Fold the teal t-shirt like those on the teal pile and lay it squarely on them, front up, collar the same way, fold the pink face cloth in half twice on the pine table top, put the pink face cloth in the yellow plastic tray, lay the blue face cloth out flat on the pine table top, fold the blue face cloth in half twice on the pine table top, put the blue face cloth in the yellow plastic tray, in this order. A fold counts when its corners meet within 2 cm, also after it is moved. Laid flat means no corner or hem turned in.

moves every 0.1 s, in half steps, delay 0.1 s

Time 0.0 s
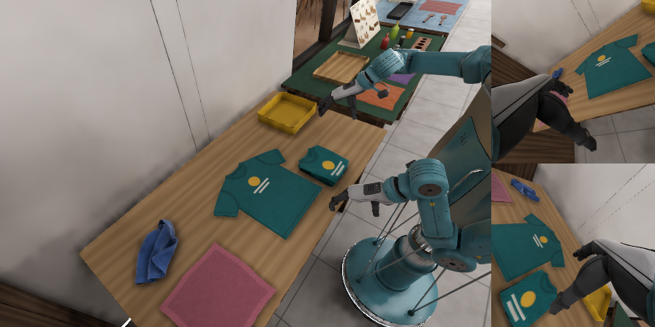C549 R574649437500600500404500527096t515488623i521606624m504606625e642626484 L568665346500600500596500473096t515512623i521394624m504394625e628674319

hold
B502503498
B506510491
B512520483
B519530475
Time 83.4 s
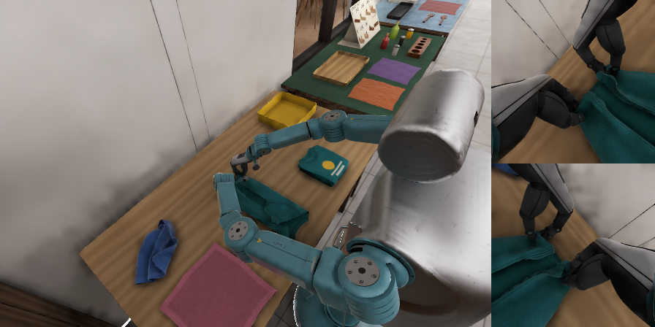C549 R477726432497600491406500534002t516533625i521550625m504550626e570654427 L460726411508600505556500417008t515468625i521445626m504445626e490658322

Rt503534486i497481491m501492494 Li500507499m500506500
Rt503532486 Lt500496499m500505499
Ri499480490 Lt501484496i499509497m501505497
Lt502473491i498514494m501508495
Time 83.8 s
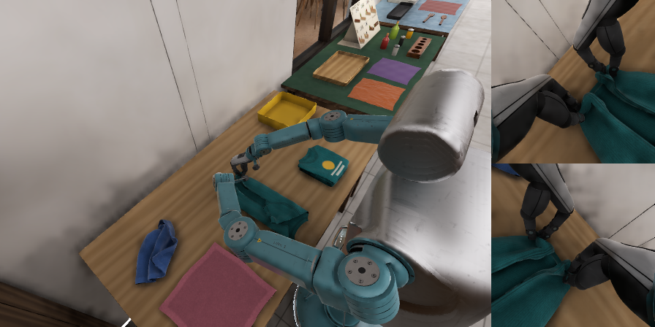C549 R477726432497600491406500534000t516536625i522550626m504549625e570654427 L460726412508600506556500417004t515468625i521450626m504449627e490658322

Lt503466486i498519491m501510494
Li499520490m501511494
Lt504468486
hold
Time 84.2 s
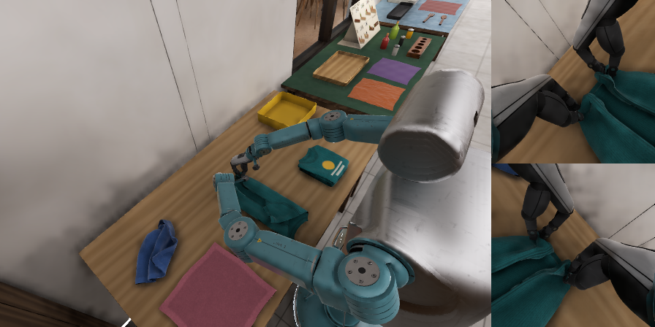C549 R477726432497600491406500534000t515536625i521550626m504549625e570654427 L460726412508600505556500417001t515465625i520449626m504450626e490658322

hold
R503496500e501490507 L502498499t502468486
R504488499 L505490496
R508482497i498479490 L505484493
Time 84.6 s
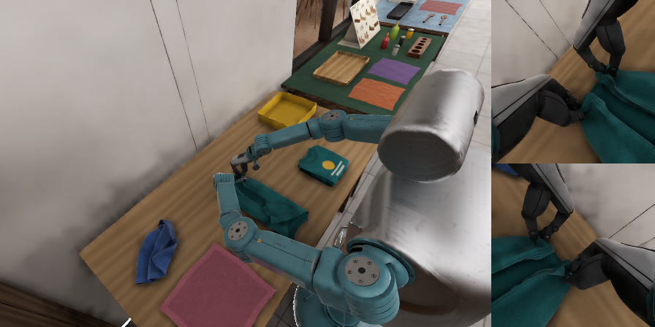C549 R477726432497600491406501534000t515536625i520551626m504549625e570653427 L461726411508600505556500417001t517465625i522449626m505449626e489658322

R509478493 L508478491
R509474493 L510474490
R511474491t503531486m501491495 L511474491
R513472490 L513474490e482484481
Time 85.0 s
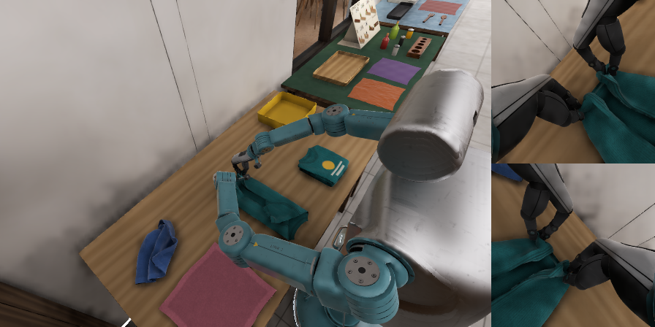C549 R479722431497600491406500534000t516536625i522550626m504549625e572651431 L462721410508600505556500417001t517465625i522449626m505450626e486657318

R516472488 L516472488
R519472485 L516470485
R520470484m498491495 L519472482
R522470483 L524470481
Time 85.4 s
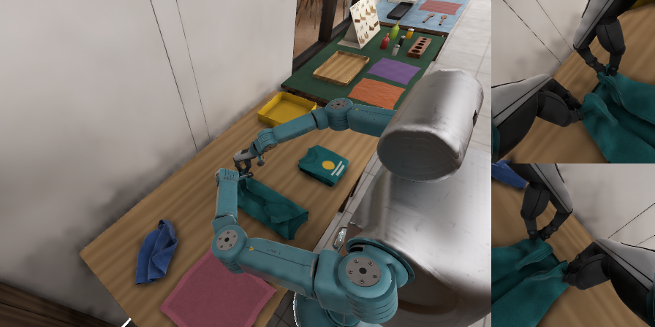C549 R482716428497600491406500534000t516536625i522550626m507549625e576647436 L465715407508600505556500417001t517465625i522449626m505450626e483654313

R525470480500500500500 L525470480
R527470476 L527470476
R529470475e520480520 L529472475
R531474475500500500500e519480518 L530472474
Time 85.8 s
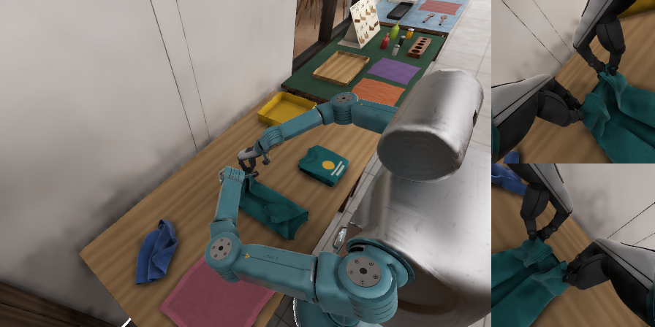C549 R488709424497600492406500534000t516536625i522550626m505549625e581645440 L471709403508600505556500417001t517465625i522449626m505450626e480652307

R531478475 L531476475500500500500
R519486482 L520486484
R508494494 L508496494
hold
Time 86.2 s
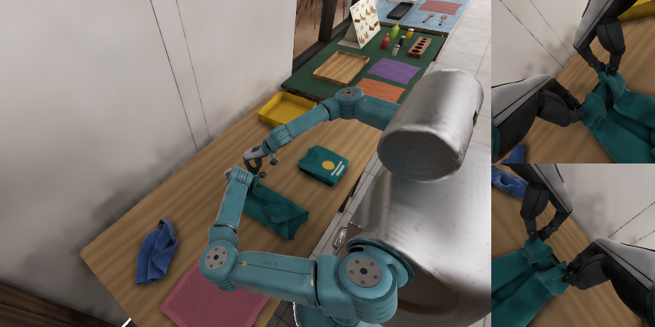C549 R494704419496600492406499534000t516536625i522550626m505549625e585642443 L477704398507600506556501417001t517465625i522449626m505450626e478651302

hold
R516492488 L516492488
R532484472 L532482472
R540480466 L541480465e492490473
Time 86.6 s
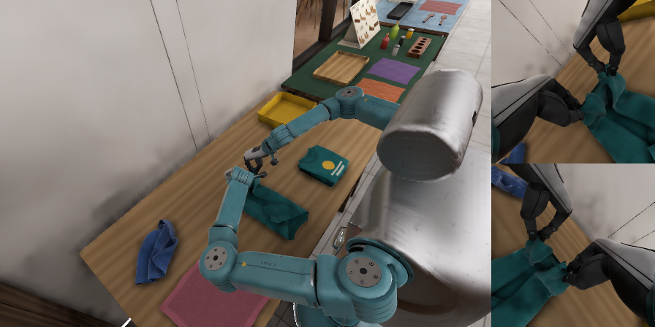C549 R495703418497600492406500534000t516536625i522550626m505549625e585641444 L478703397508600505556500417001t517465625i522449626m505450626e477651301

R542482467 L542484467
R542486467500500500500 L541488465500500500500
R541492465 L543492464
R543494464 L543494464500500500500
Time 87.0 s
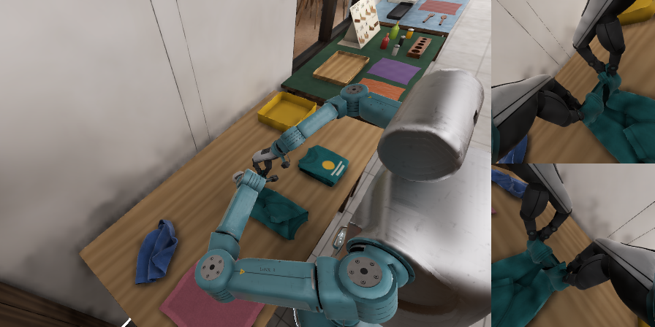C549 R504700411496600492406499534000t516536625i522550626m505549625e590641446 L487700390507600506556501417001t517465625i522449626m505450626e476650296

R543498464500500500500e512500506 L543496464
R542502467e511500504 L544500465
R542504467 L542504467500500500500
R541508465500500500500 L541508468
